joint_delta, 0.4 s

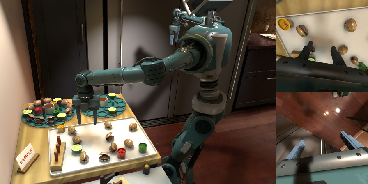R joints 44 97 -29 114 -79 102 -159, 324 -451 258, 0 0 -100, 0 100 0, 110. L joints 96 81 -111 82 -87 75 -64, 406 549 83, -1 0 -100, -90 -43 1, 57. Torso joints 454. Base. Camera -159 1307 671, 36 -83 -42, -91 -41 4

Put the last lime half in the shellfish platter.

L464505518320545498324500
